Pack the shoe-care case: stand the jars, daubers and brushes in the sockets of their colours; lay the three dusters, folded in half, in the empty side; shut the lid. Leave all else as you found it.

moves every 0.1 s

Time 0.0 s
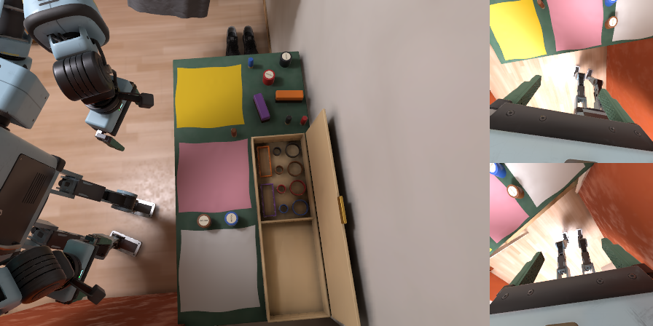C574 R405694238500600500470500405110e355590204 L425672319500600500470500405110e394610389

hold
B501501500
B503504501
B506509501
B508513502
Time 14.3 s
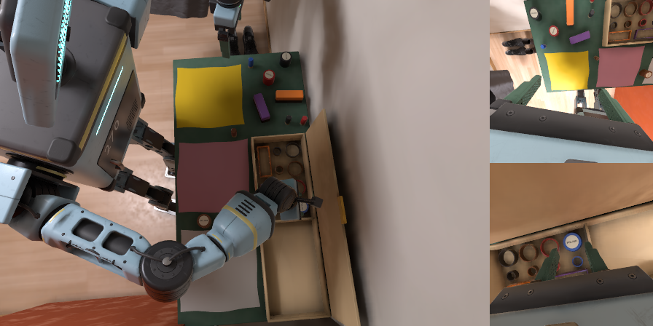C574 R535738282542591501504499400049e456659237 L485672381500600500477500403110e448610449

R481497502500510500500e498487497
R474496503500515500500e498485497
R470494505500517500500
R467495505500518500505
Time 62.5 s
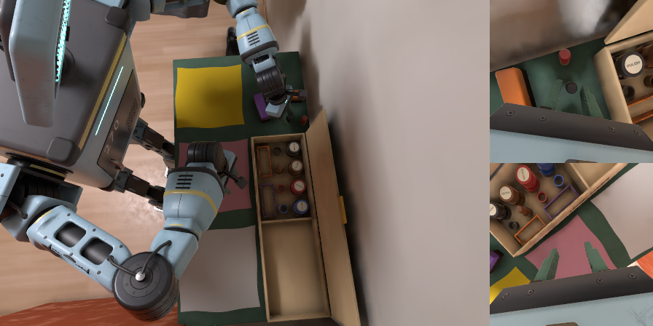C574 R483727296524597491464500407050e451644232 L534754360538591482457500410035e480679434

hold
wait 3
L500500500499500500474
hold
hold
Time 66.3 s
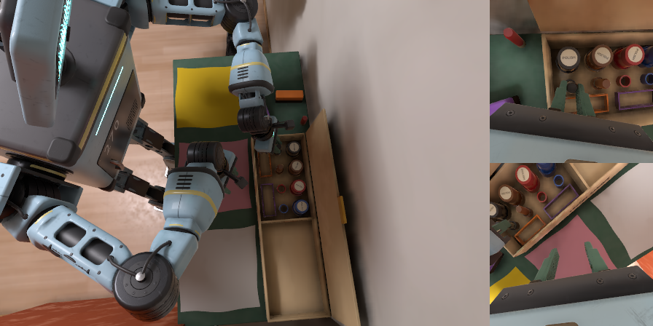C574 R483727296524597491464500407050e451644232 L523748331542590492481500402018e489680409

L500509500500500501500
L500508500
L500506500
L500505500
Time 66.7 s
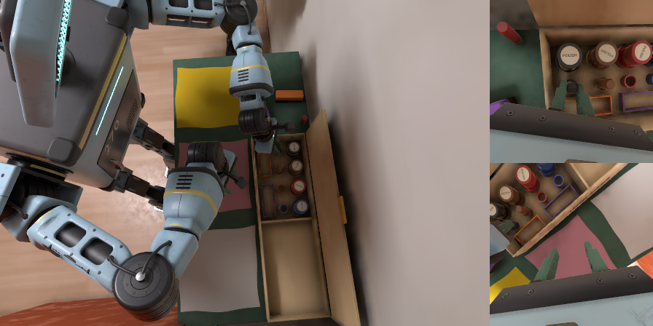C574 R483727296524597491464500407050e451644232 L523752331541591492481500402018e488682408

hold
hold
L500501500500500500512
hold
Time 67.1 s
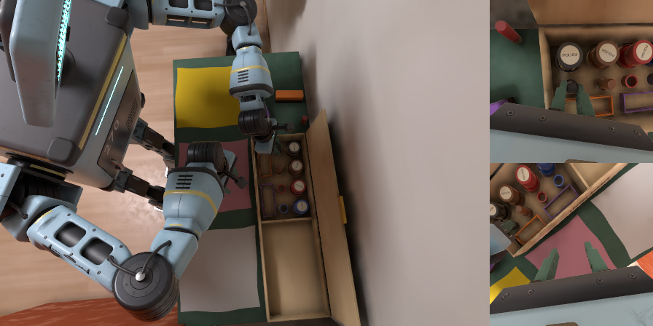C574 R483727296524597491464500407050e451644232 L523752331541591492481500402019e488683408

hold
hold
L500499500
hold
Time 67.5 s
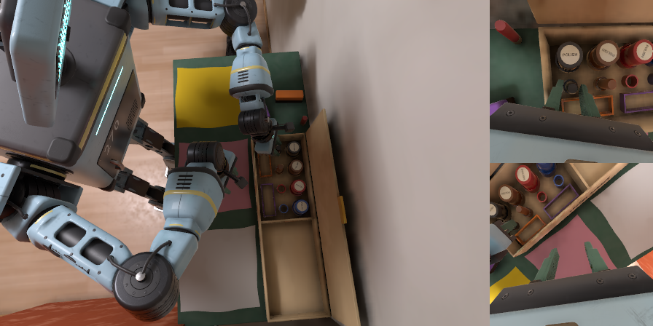C574 R483727296524597491464500407050e451644232 L523753331541591492481500402030e488683408

hold
hold
L500497500
L500492500
L500486501
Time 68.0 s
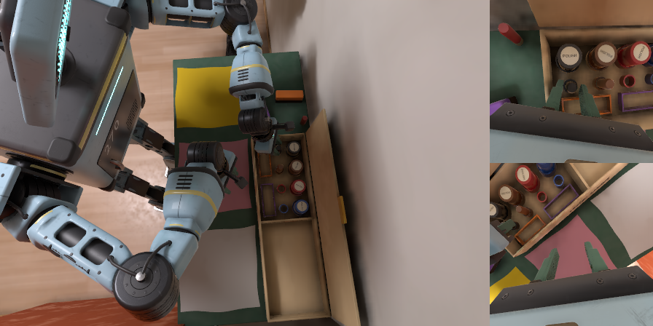C574 R483727296524597491464500407050e451644232 L523750331541591492481500402030e488682409

L501481502
L502477507
L502477514500500499500e500484516
L504478522
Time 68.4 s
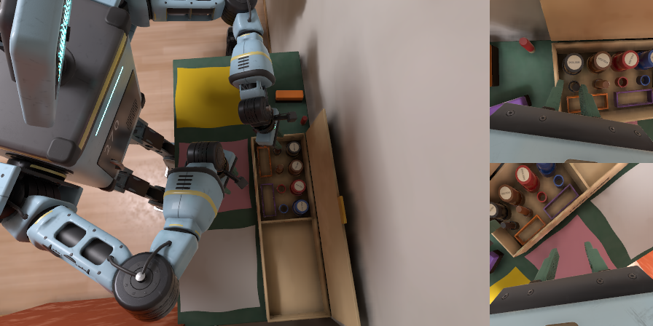C574 R483727296524597491464500407050e451644232 L524739337542590492481500402030e488675416

L507481528500501499504
L512488532499501497500
L517495534498502495504
L521502534499503493500
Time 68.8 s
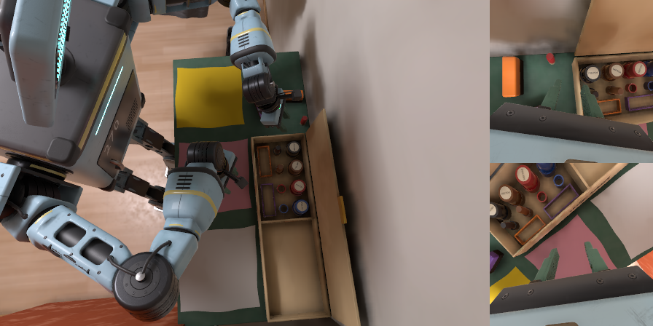C574 R483727296524597491464500407050e451644232 L530736350547588489479500402038e485673426

L523506532499503493500e488499526
L524509525499502495500e491500517
L524510516499501496500e496502507
L523512508
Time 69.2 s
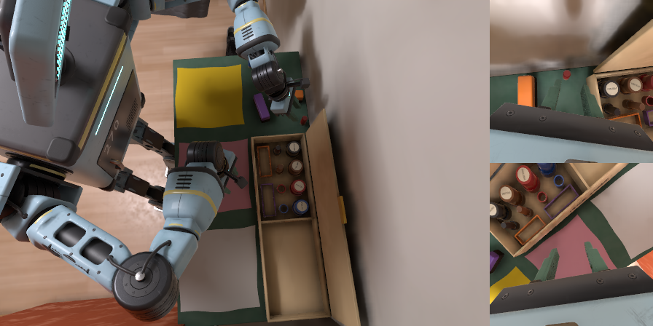C574 R483727296524597491464500407050e451644232 L540740359553584487476500403038e481674434

L520513503500500500503
L516508500
L510505501
L504503500
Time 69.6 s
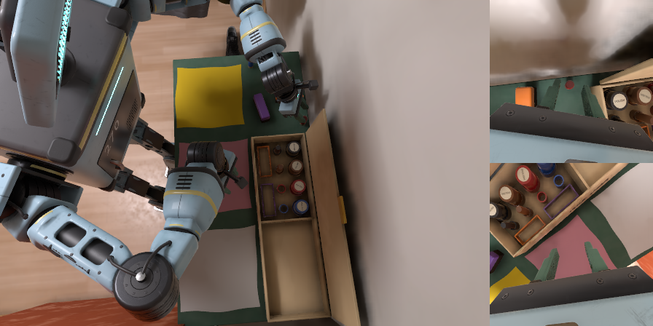C574 R483727296524597491464500407050e451644232 L546743360553584487476500403041e482675431

L501501500
hold
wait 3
L501502500
L502504500500500500497
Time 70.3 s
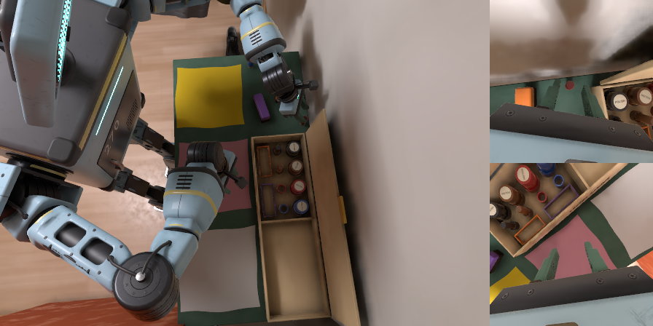C574 R483727296524597491464500407050e451644232 L547744360553584487476500403041e482676431

L503508500
L503511500
L502514500
L502515499
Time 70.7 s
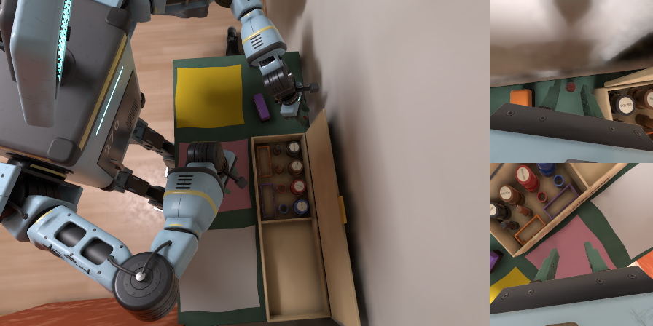C574 R483727296524597491464500407050e451644232 L548748360553584487476500403038e482678430

L501514499
L500512500
L500509500
L500506500
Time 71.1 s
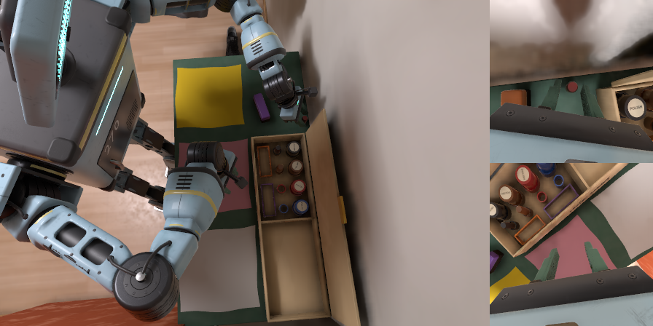C574 R483727296524597491464500407050e451644232 L548754359553584487476500403038e482681428

L500502500
hold
hold
L500500500500500500471
hold
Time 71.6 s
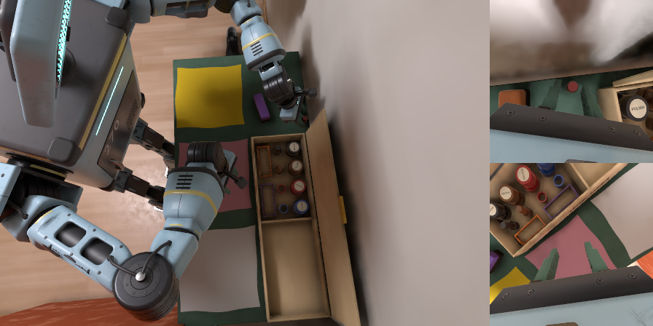C574 R483727296524597491464500407050e451644232 L548754359553584487476500403034e482681428

hold
hold
hold
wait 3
R499500500500501500500 L499496500
